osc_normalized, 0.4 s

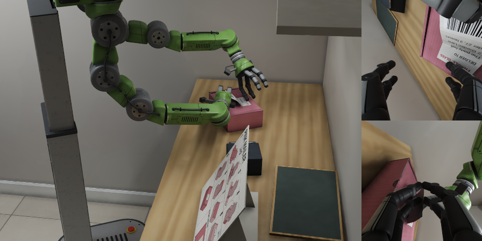R 570 -19 987, 45 88 -14, 17 7 98, 0, tips 18 -6 146, 18 7 146, -18 7 146, -18 -8 147. L 693 -60 997, 23 -68 -70, -9 70 -71, 104, tips 19 58 147, 18 -63 147, -18 -62 146, -18 62 146. Base. Camera -163 -1822 1931, 25 84 -48, 95 -30 -3

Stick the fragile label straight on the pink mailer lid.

[0.001, -0.035, -0.002, 0.000, 0.003, 0.086, 1.00, 0.000, 0.000, 0.000, 0.000, 0.000, 0.000, 0.000, 0.000, 0.000, 0.000, 0.000, 0.000, 0.000, 0.000, 0.000, 0.000, 0.000, 0.000, -0.93, -0.005, 0.021, -0.009, 0.000, 0.000, 0.000, 0.000, 0.000, 0.000, 0.000, 0.000, 0.000, 0.000, 0.000, 0.000]
